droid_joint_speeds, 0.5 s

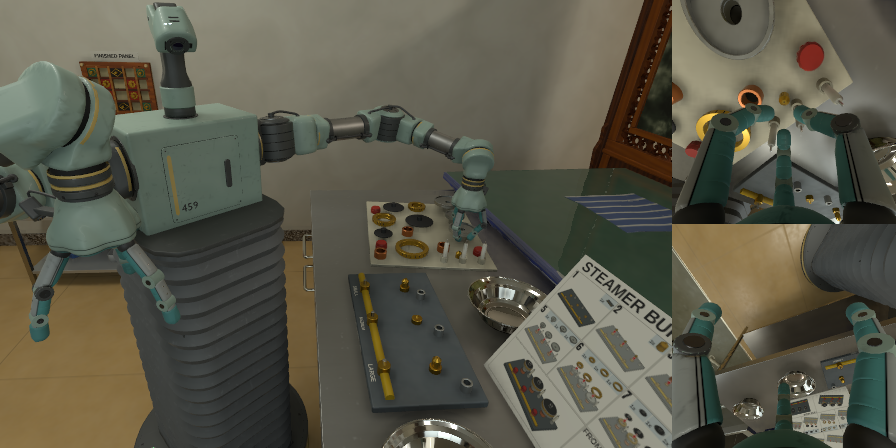R joints 107 56 -75 122 -119 140 108, 367 -263 317, 0 0 -100, 0 100 0, 142, tips 0 -82 147, 71 41 147, -71 41 147. L joints 97 85 -107 78 -116 96 -4, 369 646 90, -1 0 -100, 85 53 -1, 27, tips 0 21 147, 19 -11 146, -18 -11 146. Torso joints 354. Base. Camera 853 -349 641, -64 62 -45, 69 72 2

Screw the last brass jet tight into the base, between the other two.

[0.01, 0.00, 0.00, 0.00, 0.00, 0.01, 0.00, 0.00, 0.000, 0.000, 0.000, 0.000, 0.000, 0.000, 0.000, 0.000, 0.000, 0.07, -0.01, -0.13, 0.00, 0.06, -0.08, 0.04, 0.81, 0.000, 0.000, 0.000, 0.000, 0.000, 0.000, 0.000, 0.000, 0.000, -0.002, 0.000, 0.000, 0.000]
